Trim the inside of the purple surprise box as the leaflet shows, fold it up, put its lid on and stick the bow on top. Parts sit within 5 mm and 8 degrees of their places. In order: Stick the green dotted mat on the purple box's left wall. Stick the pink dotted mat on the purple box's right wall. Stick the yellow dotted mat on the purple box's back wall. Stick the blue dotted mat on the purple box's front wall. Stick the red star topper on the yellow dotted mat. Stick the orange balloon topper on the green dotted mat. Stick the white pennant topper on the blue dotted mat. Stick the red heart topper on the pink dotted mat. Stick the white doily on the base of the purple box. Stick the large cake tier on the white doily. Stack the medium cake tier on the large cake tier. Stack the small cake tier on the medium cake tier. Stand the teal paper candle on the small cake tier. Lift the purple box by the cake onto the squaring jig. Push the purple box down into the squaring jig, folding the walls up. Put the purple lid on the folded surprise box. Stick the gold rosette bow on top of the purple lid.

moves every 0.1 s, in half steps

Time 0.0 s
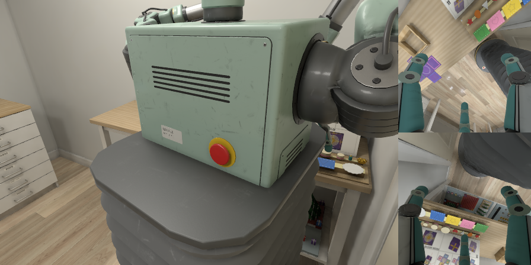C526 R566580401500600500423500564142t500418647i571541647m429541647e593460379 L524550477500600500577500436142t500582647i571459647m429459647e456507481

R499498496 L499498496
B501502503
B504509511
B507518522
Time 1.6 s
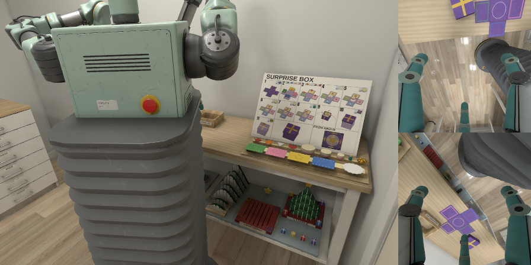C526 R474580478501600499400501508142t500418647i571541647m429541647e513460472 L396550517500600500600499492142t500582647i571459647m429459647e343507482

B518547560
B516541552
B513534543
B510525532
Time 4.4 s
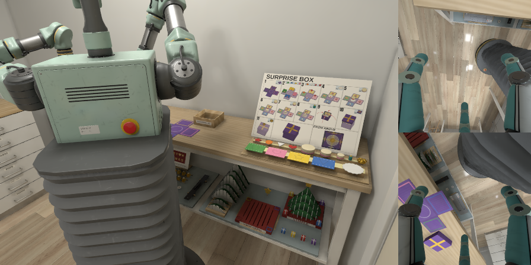C526 R442600488500600500400500490142t500418647i571541647m429541647e475479492 L359570513500600500600500510142t500582647i571459647m429459647e307526467

hold
hold
hold
hold
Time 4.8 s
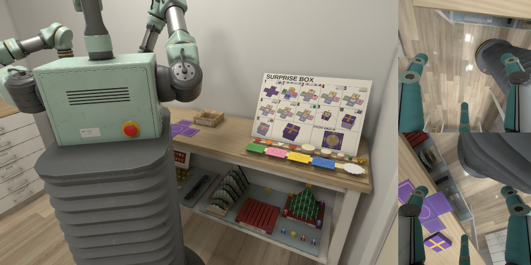C526 R442600488500600500400500490142t500418647i571541647m429541647e476480491 L359570512500600500600500510142t500582647i571459647m429459647e308527468

hold
R505496507500498500500t500502500i498499500m502499500
R509490519500494500500t500511500i491495500m509495500e541516521
R515486538500488500500t500512500i490494500m510494500e578534538
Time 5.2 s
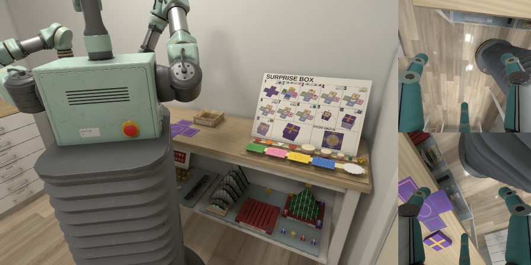C526 R442599490500600500401500488133t500425647i565537647m435537647e479481493 L359570512500600500600500510142t500582647i571459647m429459647e308527468

R522486560500482500500t500510499i491495499m509495499e603554549
R529490583500476502500t500507499i491495499m509495499e620576555
R535496598500472502500t500505500i496498500m504498500e620592551
R538502606500470500500t500505500i495497500m504497500e598588540
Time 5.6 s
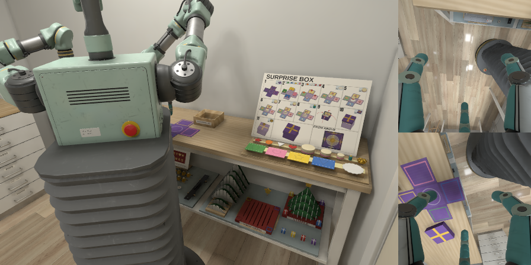C526 R448598506500600499404499472113t500435646i556532647m444532647e500493502 L359570513500600500600500510142t500582647i571459647m429459647e308527468

R538508608502470500500t500501501i495497501m505497501
R536518604502470500500t500511501i478487499m522487499
R535532600502470500500t500502500i499499500m501499500
R533548597502470500500t500503500i499499500m502499500
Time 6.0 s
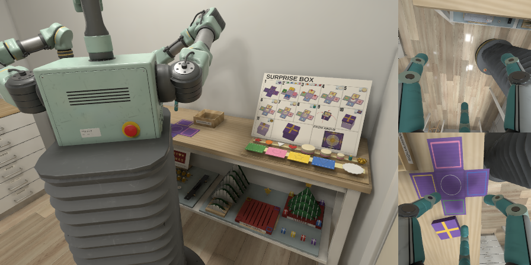C526 R454602526500600499411500454093t500441647i545526647m455526647e512506506 L359570512500600500600500510142t500582647i571459647m429459647e307528467

R530560593502472500500t500497500i510506500m491506500
R529570585502476500500t500499500
R528574577502478500500
R523568568502480500500t500500499
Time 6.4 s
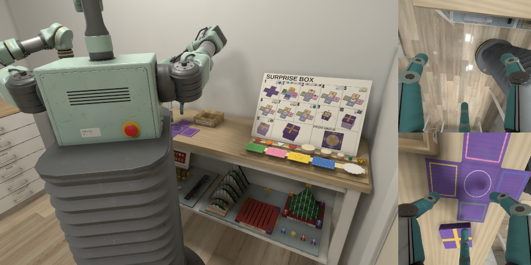C526 R459614541500600499419500442104t500440647i552530647m449530647e514522511 L359570513500600500600500510142t500582647i571459647m429459647e307528467

R519558556502484502500
R513542539502488502500
R509526525502492500500
R506512511502496500500e487512506
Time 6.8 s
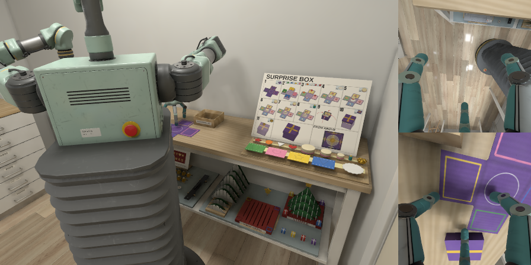C526 R462624550500600499424500434105t500440646i552530647m448530647e513532513 L359570513500600500600500510142t500582647i571459647m429459647e307528467

Re492506503
hold
hold
hold
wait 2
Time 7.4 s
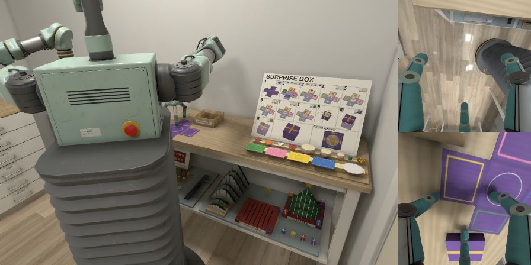C526 R462624550500600500425500434105t500440646i552530647m448530647e513532513 L359570513500600500600500510142t500582647i571459647m429459647e307527467

R501496496
R501494496
hold
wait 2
R498498498
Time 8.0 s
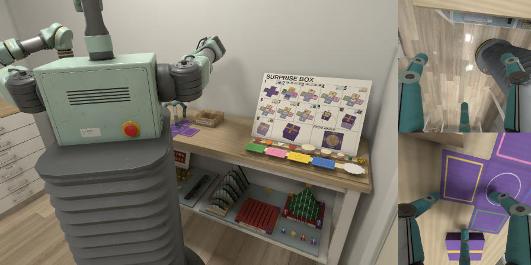C526 R462624550500600500425500434105t500440646i552530647m448530647e513531513 L359570513500600500600500510142t500582647i571459647m429459647e307527467

R494498501
R486498502
R480498505
R474498505
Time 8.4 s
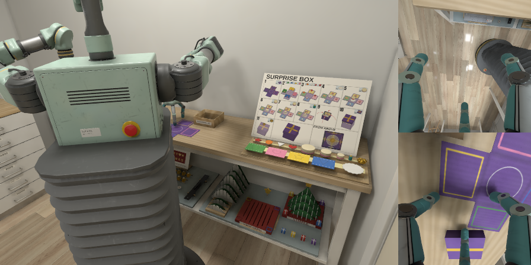C526 R459624551500600500424500434105t500440646i552530647m448530647e511532513 L359570513500600500600500510142t500582647i571459647m429459647e307527467

R472498506
R474496505
R476496505
R482498504
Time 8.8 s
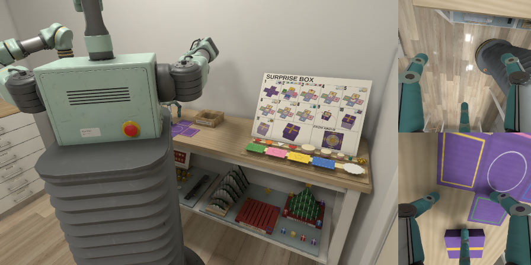C526 R454624552500600500424500434105t500440646i552530647m448530647e506533515 L359570513500600500600500510142t500582647i571459647m429459647e307527467

R488498502
R494498501
hold
hold
hold
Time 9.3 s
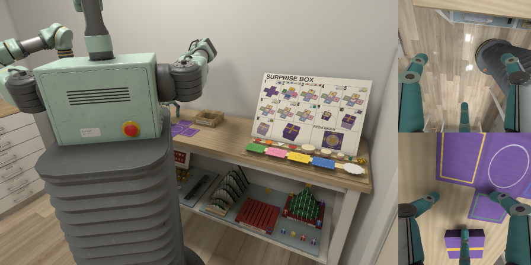C526 R453624553500600500425500434105t500440646i552530647m448530647e504533515 L359570513500600500600500510142t500582647i571459647m429459647e307527467

R509490493t500510501i493496500m506496500
R516480486t500513501i490494500m509494500
R531464476t500511500i490494500m510494500e531468490
R544452464500502502500i490494500m510494500e548456484
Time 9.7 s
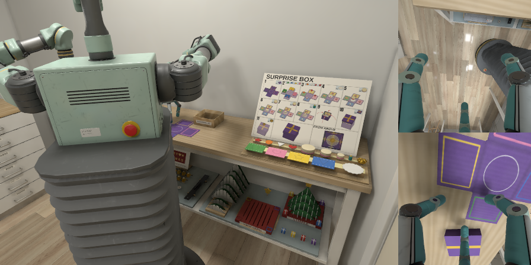C526 R457620550500600500424500434082t500452647i543525647m457525647e507530514 L359571513500600500600500510142t500582647i571459647m429459647e307527467

R562444450500504502500t500502500i496498500m504498500
R577446438500504502500t500503500i496497500m504497500
R587460428500504500500t500505500i497498500m503498500e601472457
R593474423498504500500t500501500i499499500m501499500e607494452
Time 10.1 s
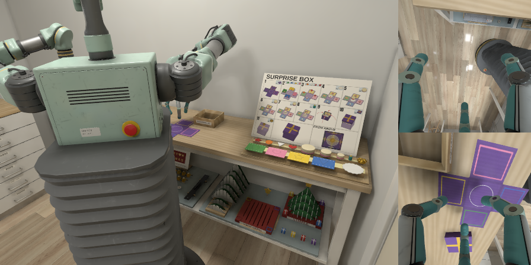C526 R471611539499600501423500436071t500456647i538522647m462521647e523521507 L359570512500600500600500510142t500582647i571459647m429459647e307527467

R595488423498506500500t500508499i489494498m511494498e604508448
R595494423t500501500i499499500m501499500e603518442
R595498423500506500500t500501500e604526434
R595498421
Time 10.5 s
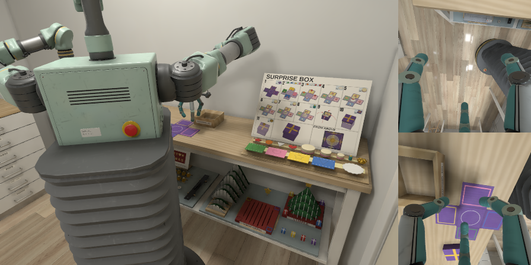C526 R488610524499600501421499439066t500458647i535520647m465520647e544523495 L359570513500600500600500510142t500582647i571459647m429459647e307527467

R595498421500506500500e598532417
R593498423m499501500e597536407
R593500423498506500500i500501500
R593498423498504500500
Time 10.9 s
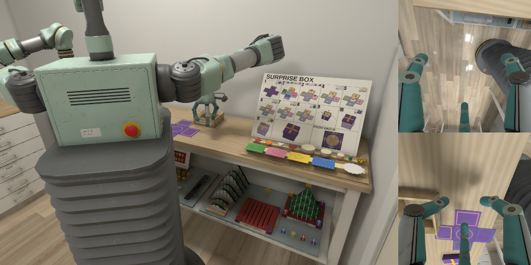C526 R506610510498600501419499442068t500458647i536521647m464521647e563530477 L359570513500600500600500510142t500582647i571459647m429459647e308528467

R593498423498504500500e575548381
R593498421500504500500e566554372
R592500419500506500500
R590498418500506500500
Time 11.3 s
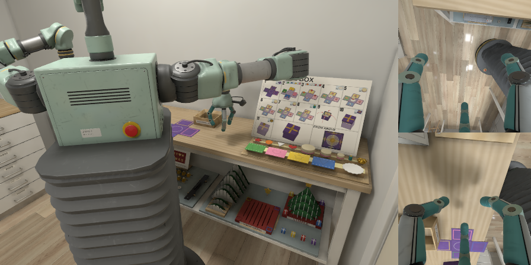C526 R523610495497600501417498445068t500458647i536521647m463521647e576539452 L359570513500600500600500510142t500582647i571459647m429459647e308528467

R586498414500506500500
R581498413500504500500
R579498409498504500500
R575500410498504500500
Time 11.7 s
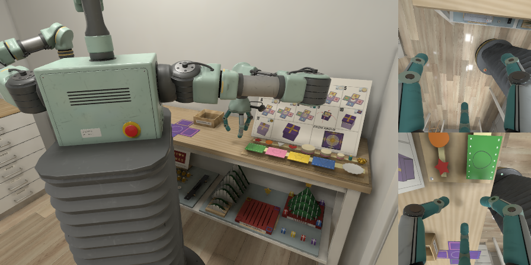C526 R539610479496600501415497447068t500458647i536521647m463521647e580551422 L359570512500600500600500510142t500582647i571459647m429459647e308528468

R568504417498504500500e480548376
R557508428500504498500
R540510448
R524510467500502498500
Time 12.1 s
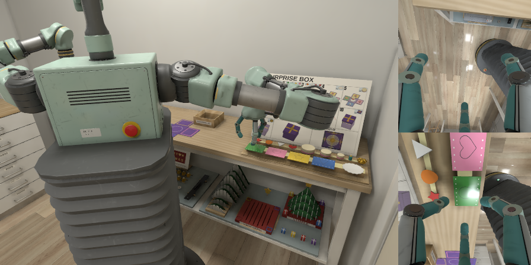C526 R549612466496600502414498449068t500458647i536521647m463521647e575559401 L359570512500600500600500510142t500582647i571459647m429459647e308528468

R512506484
hold
hold
hold
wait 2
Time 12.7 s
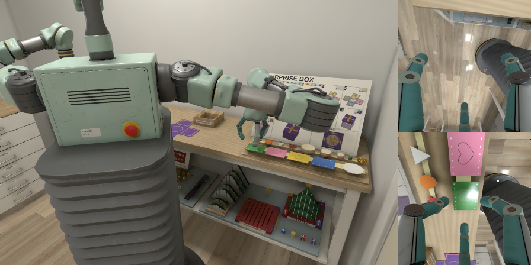C526 R550613465497600501414498449068t500458647i536521647m463521647e575559398 L359570513500600500600500510142t500582647i571459647m429459647e308528468

R498496498
hold
R498498498
R498498498
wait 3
R498500498
R498504498
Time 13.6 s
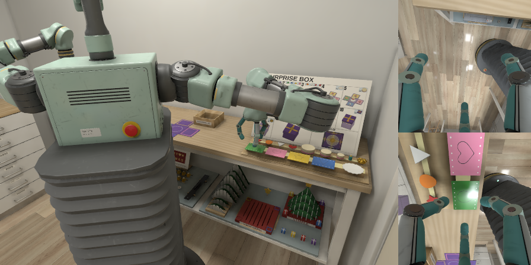C526 R549613465497600501414498449068t500458647i536521647m463521647e575559398 L359570513500600500600500510142t500582647i571459647m429459647e308528468

R498512496
R498518496
R498520496e496516502
R498516498
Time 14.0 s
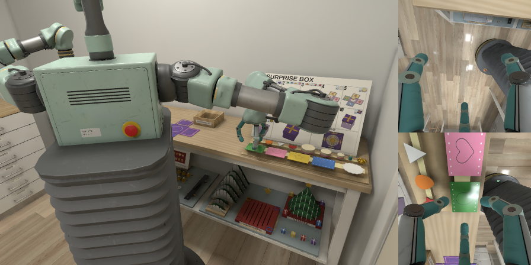C526 R549616465497600501414498449068t500458647i536521647m463521647e574561398 L359570513500600500600500510142t500582647i571459647m429459647e308528468

R498512498
R498508498
R500504498
hold
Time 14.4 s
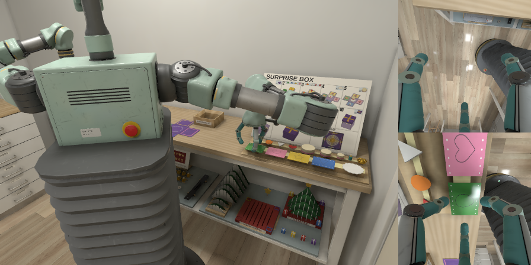C526 R549619465497600501414498449068t500458647i536521647m463521647e574562398 L359570513500600500600500510142t500582647i571459647m429459647e308528468

hold
Rt500504500i496497500m504498500
Rt500512500i489494500m511494500
Rt500512500i489494500
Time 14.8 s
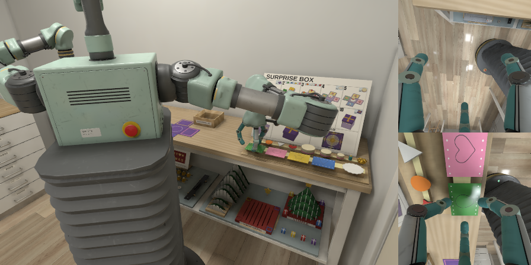C526 R549619465497600501414498449054t500466647i531518647m470518647e574562398 L359570513500600500600500510142t500582647i571459647m429459647e308528468

Rt500511500i490494500m511494500
R498498498t500501499i496497498m502499499
Ri496496497
hold
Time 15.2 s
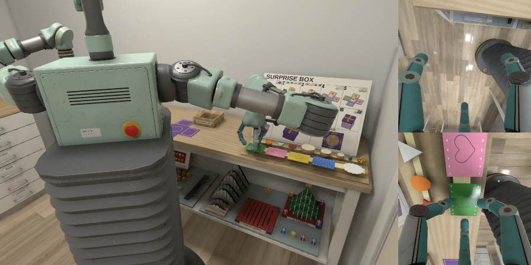C526 R549619465497600501414498449050t500465647i529518647m474515646e574562398 L359570513500600500600500510142t500582647i571459647m429459647e308528468

hold
hold
hold
R498488500
R494478503500498500500
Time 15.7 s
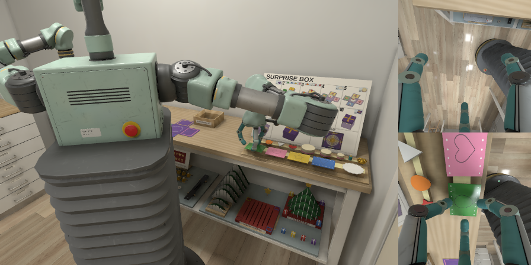C526 R549618465497600501414498449051t500465647i529518646m474515646e574562398 L359570513500600500600500510142t500582647i571459647m429459647e308528468

R484470518500492500500
R470470536500484500500e520476564
R451478559500474500500e525472602
R435488577500466500500
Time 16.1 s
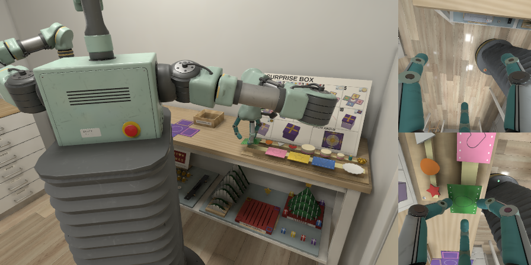C526 R544614471496600501419498441051t500465647i529518646m473515646e577558408 L359570512500600500600500510142t500582647i571459647m429459647e308527468

R426494586500460500500
R423496587500458500500
R416496582502458500500
R409496574502458500500e474432661
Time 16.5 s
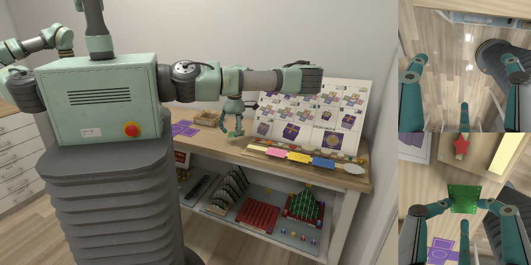C526 R530613488497600499437498422051t500465647i529518646m473515646e579545438 L359570513500600500600500510142t500582647i571459647m429459647e308528468

R402496567502458500500e462446654
R397496562502458502500
R392496556500458502500
R394498554500458502500
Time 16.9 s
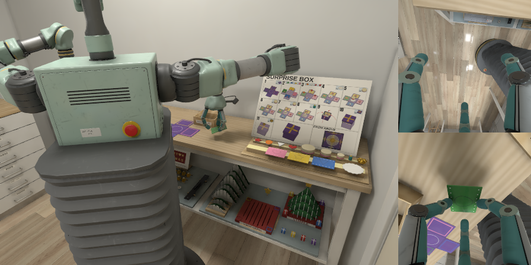C526 R511613501498600499461498408050t500465647i529518646m473515646e571536466 L359570513500600500600500510142t500582647i571459647m429459647e308527468

R394498552500458502500
R394496554502458502500
R394496554502458500500
R394496552500460500500
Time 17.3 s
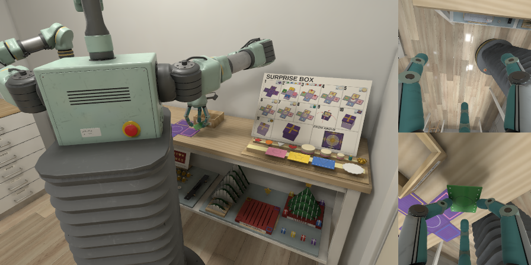C526 R491613512498600498487498401050t500465647i529518646m473515646e555533488 L359570513500600500600500510142t500582647i571459647m429459647e308527468

R394496552500460502500e400494586
R394498554500460502500
R394500554502458502500
R396506554500458502500
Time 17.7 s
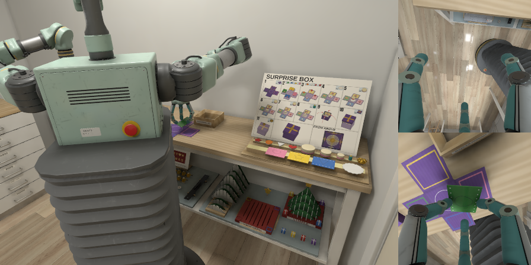C526 R471613522499600497514497401050t500465647i529518646m473515646e536532503 L359570513500600500600500510142t500582647i571459647m429459647e308527467

R396512554500458502500
R400520551500460502500
R411526544502466502500
R426528538502472502500
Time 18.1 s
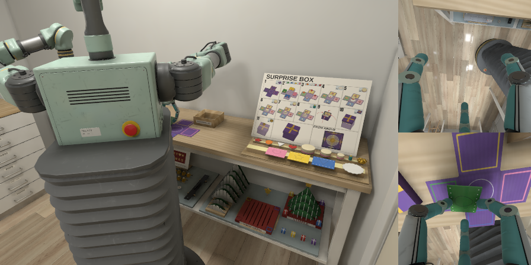C526 R452617532499600496539497408050t500465647i529518646m473515646e517538512 L359571513500600500600500510142t500582647i571459647m429459647e307527467

R449522527502480502500
R470514516502486502500
R487506506
hold
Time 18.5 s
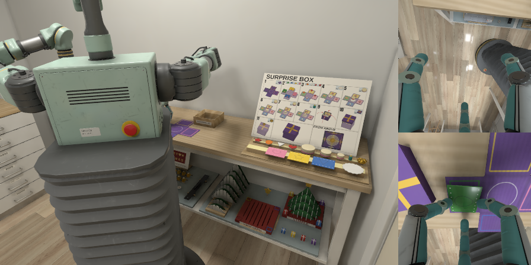C526 R445621536499600497548498413050t500465647i529518646m473515646e509542514 L359571513500600500600500510142t500582647i571459647m429459647e307527467

R502498498500500500500
hold
hold
R504500499500498500500
R504504498500496500500
